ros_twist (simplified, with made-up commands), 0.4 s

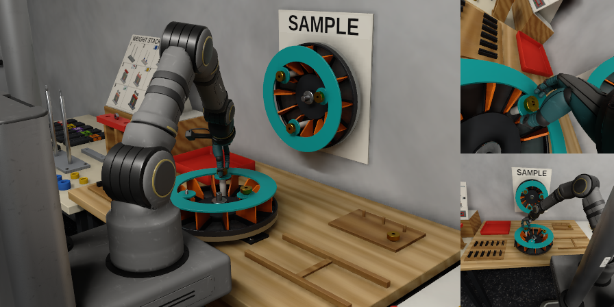R 484 322 913, 0 0 -100, 70 71 0, 51, tips 14 7 105, 17 70 106, 3 71 105. Base. Camera -383 -813 1430, 59 74 -31, 78 -63 -4

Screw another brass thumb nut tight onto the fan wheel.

twist: {linear: {x: -0.002, y: 0.005, z: 0.001}, angular: {x: 0.00, y: 0.00, z: 0.00}}
gripper: {position: 0.042}
thumb: {thumb_x: -0.002, thumb_y: 0.011, thumb_z: 0.001}
index: {index_x: 0.000, index_y: -0.010, index_z: 0.000}
middle: {middle_x: 0.000, middle_y: -0.016, middle_z: 0.000}
cmd_vel: {linear: {x: 0.000, y: 0.000}, angular: {z: 0.000}}
